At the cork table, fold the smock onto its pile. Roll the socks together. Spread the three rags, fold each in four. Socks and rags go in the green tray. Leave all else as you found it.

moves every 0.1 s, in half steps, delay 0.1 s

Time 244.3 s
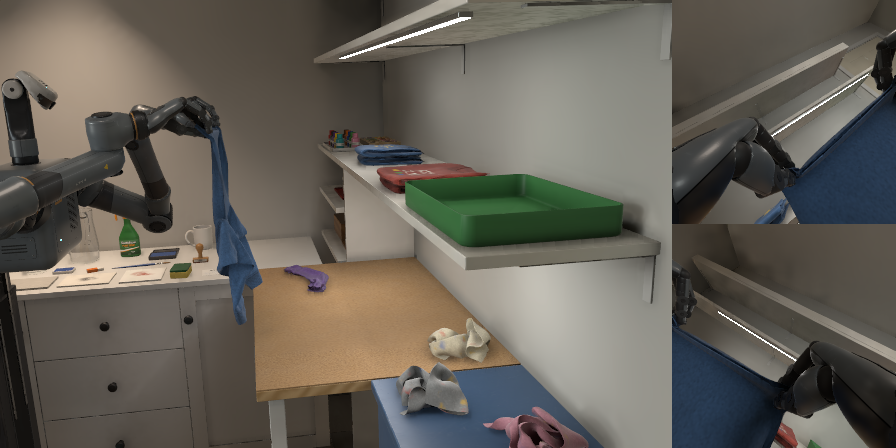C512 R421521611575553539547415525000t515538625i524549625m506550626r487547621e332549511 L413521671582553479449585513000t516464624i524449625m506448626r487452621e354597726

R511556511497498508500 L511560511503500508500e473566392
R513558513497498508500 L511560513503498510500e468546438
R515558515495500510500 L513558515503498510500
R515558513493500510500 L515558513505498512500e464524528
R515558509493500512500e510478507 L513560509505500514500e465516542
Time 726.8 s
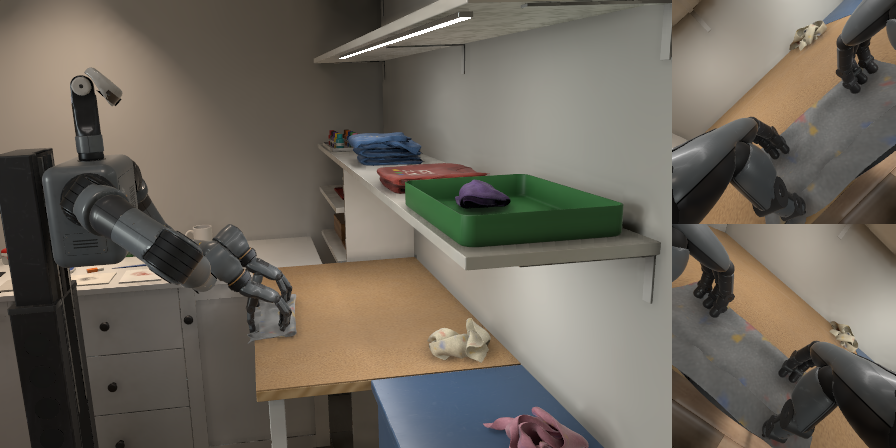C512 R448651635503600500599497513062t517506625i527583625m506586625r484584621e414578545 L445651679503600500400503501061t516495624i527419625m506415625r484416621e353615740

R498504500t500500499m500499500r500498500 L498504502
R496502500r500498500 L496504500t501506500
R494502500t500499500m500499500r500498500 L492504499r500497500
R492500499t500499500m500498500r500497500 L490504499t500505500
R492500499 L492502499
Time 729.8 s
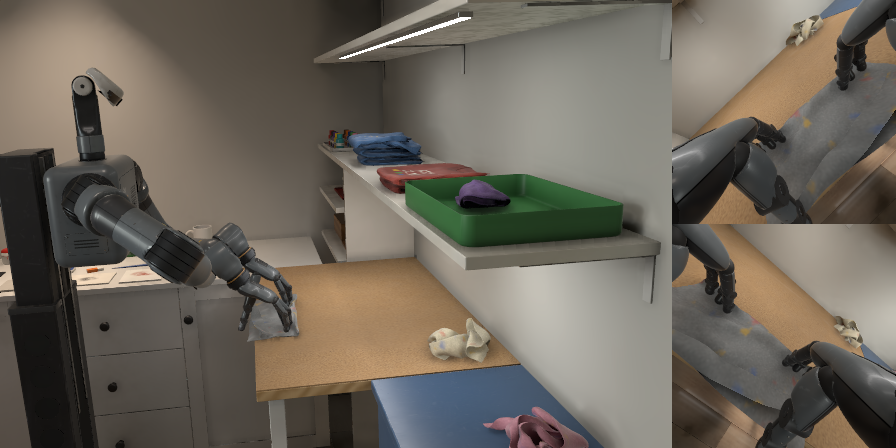C512 R445652635497600499599503513096t517489622i529606624m506609623r482605621e414578545 L443651679498600500400498501096t517511622i529396624m506394624r482395621e352615740

Ri500499500m500494501
Lm500507501
Rm500493502
hold
Rm500494502
Ri500504499m500494502 Lm500506502
Ri501505498m500493501
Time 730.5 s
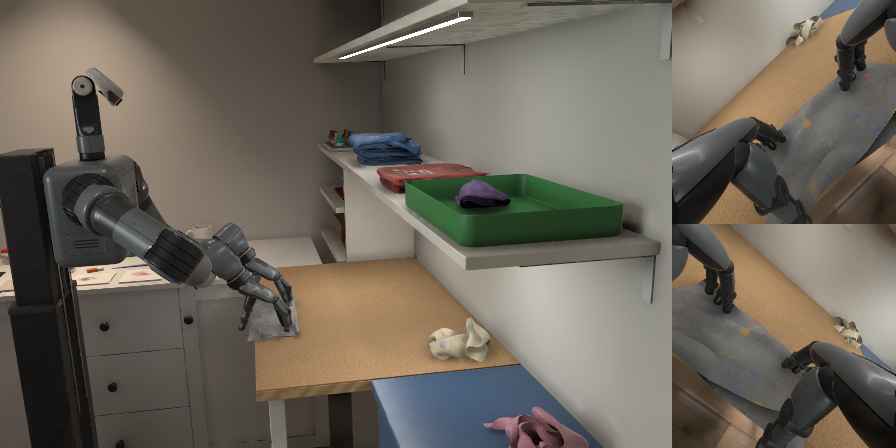C512 R445651635498600499599503513096t517489622i529601625m506607624r482605621e414578545 L443651679498600500400498501096t517511622i529396624m506395624r482395621e352615740

hold
Ri500502499 Lm500505501
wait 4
Ri501505498
hold
Ri501506498 Lm500504500
Ri500504499
Ri500502499
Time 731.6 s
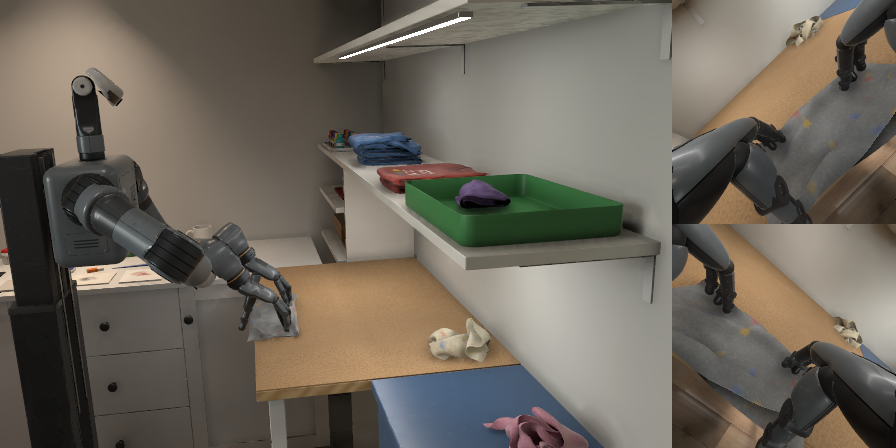C512 R445651635498600499599503513096t517489622i529602625m506605624r482605621e414578545 L443651679498600500400498501096t517511622i529396624m506395625r482395621e352615740

Lm500504501
hold
hold
hold
hold
hold
hold
hold
Rm500496501
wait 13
Lm500504502
hold
hold
Lm500504501
R492504499 L496506500
R486504499 L492506499
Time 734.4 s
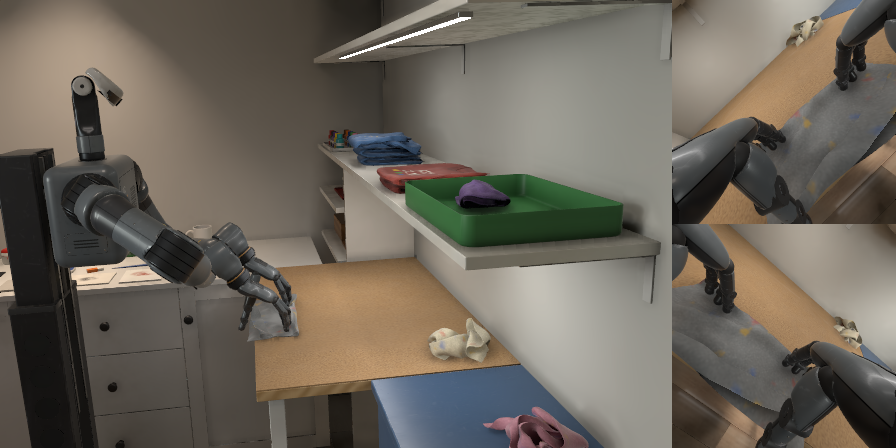C512 R445651635498600499599503513096t517489622i529604624m506605625r482605621e414578545 L443651679498600500400498501096t517512622i529396624m506395625r482395621e352615740

R484504497 L488506499m500504500
R482504497 L486506499
R482502497 L488504499
R484502499 L488504499
R484504499 L488504499m500505501
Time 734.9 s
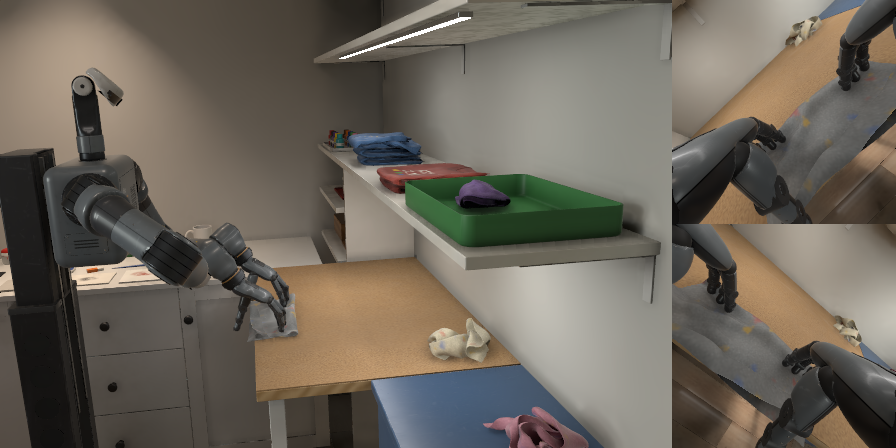C512 R441651635497600499599503513096t517489622i529604624m506604625r482605621e413579544 L441651679498600500400498501096t517512622i529396624m506395625r482395621e351615740

R482504499m500497501 L488506499
R482502497 L488506499
R484502497m500497501 L488504499
R484504497 L488504499
R484504499 L488506499
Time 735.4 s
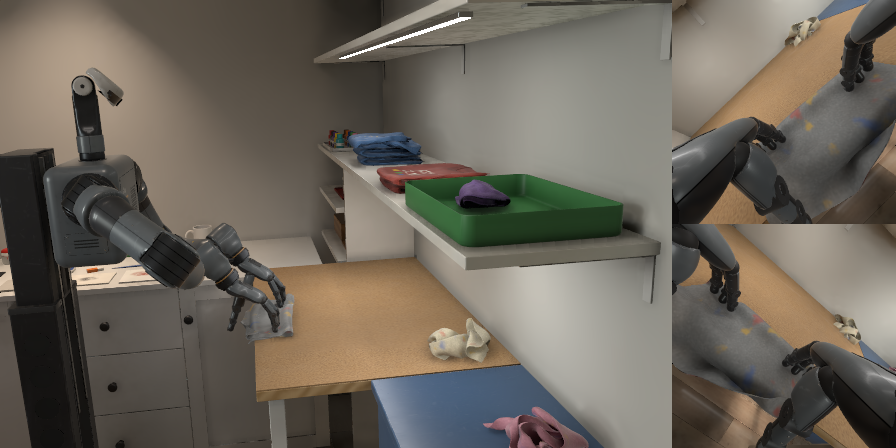C512 R437651634497600499599503513096t517489622i529604624m506604625r482605621e412579543 L438651679498600500400498501096t517512622i529396624m506395625r482395621e349615741

R484502499m500497500 L488506499
R482502499 L488506499
R484502497m500498500 L488504499
R484502497 L488504497
R484502499 L488506497
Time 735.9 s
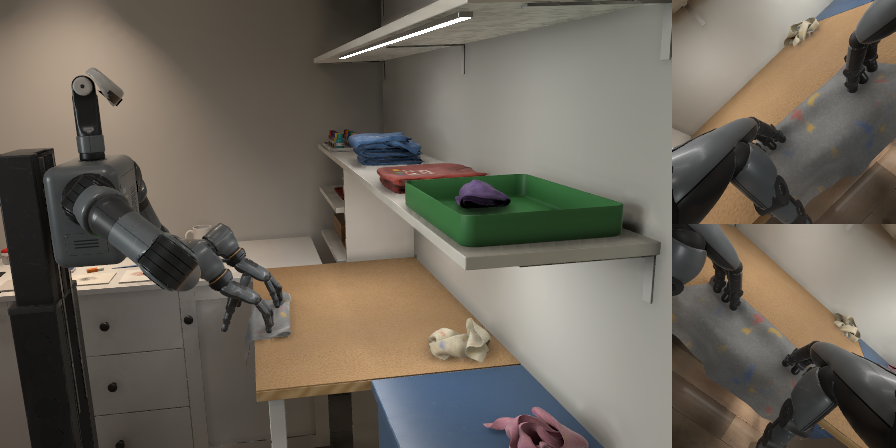C512 R434651634497600499599503513096t517489622i529604624m506604625r482605621e411581543 L436651679498600500400498501096t517512622i529396624m506395625r482395621e347615741

R486502499 L488506499
Rm500499500
R496502498
L498504500
R500502500
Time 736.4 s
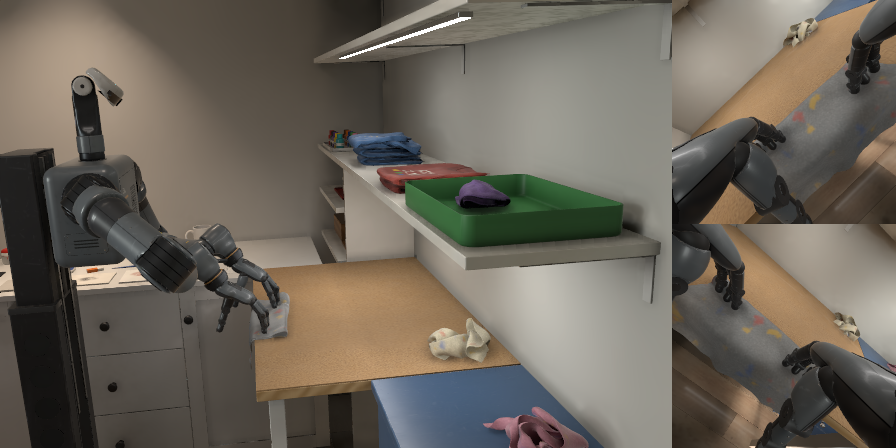C512 R430651633497600499599503513096t517489622i529604624m506605625r482605621e410581542 L434651678498600500400498501096t517512622i529396624m506395625r482395621e345615741

hold
hold
hold
hold
hold
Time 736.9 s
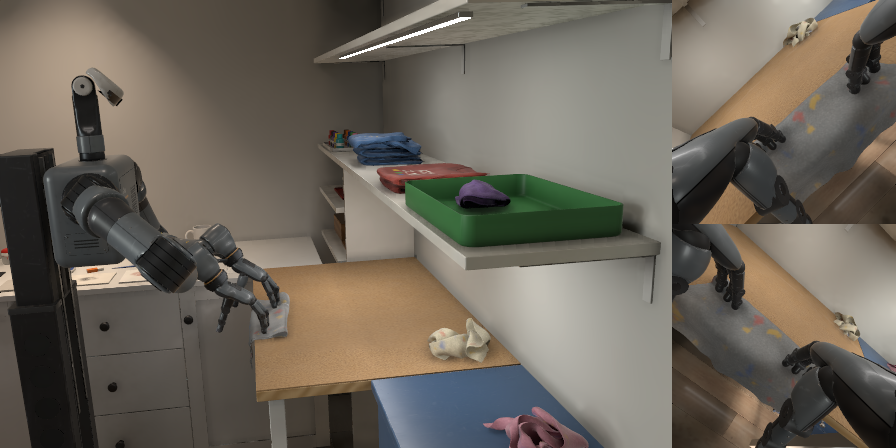C512 R430651633497600499599503513096t517489622i529604624m506605624r482605621e410581542 L434651678498600500400498501096t517512622i529396624m506395625r482395621e345615741

hold
Lm500506500
hold
Rm500499501
Lm500503501
